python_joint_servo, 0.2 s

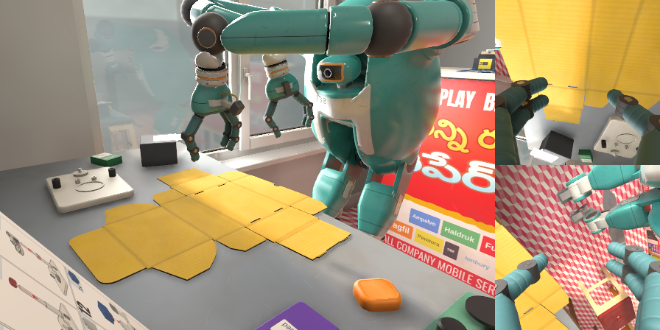R joints 109 52 -91 128 -74 65 120, 277 -46 145, -29 11 -95, -84 44 30, 70, tips 0 -44 145, 12 43 146, -12 43 146. L joints 101 26 -70 57 -83 84 52, 568 -25 145, -12 -21 -97, 99 1 -12, 69, tips 0 44 144, 12 -42 145, -12 -42 145. Torso joints 439. Base. Camera 982 539 344, -64 -70 -32, -74 68 0
right.servo_j([1.908, 0.902, -1.581, 2.232, -1.297, 1.135, 2.100])
right.gripper.move(0.070)
right.move_thumb(0.000, -0.044, 0.145)
right.move_index(0.012, 0.043, 0.146)
right.move_middle(-0.012, 0.043, 0.146)
left.servo_j([1.763, 0.461, -1.221, 0.998, -1.449, 1.470, 0.904])
left.gripper.move(0.069)
left.move_thumb(0.000, 0.044, 0.144)
left.move_index(0.012, -0.042, 0.145)
left.move_middle(-0.012, -0.042, 0.145)
torso.move(0.439)
base.move(0.000, 0.000, 0.000)

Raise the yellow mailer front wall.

right.servo_j([1.934, 0.843, -1.599, 2.231, -1.453, 1.216, 2.117])
left.servo_j([1.763, 0.462, -1.221, 0.999, -1.449, 1.470, 0.905])
left.gripper.move(0.070)
left.move_index(0.012, -0.043, 0.145)
left.move_middle(-0.012, -0.043, 0.145)
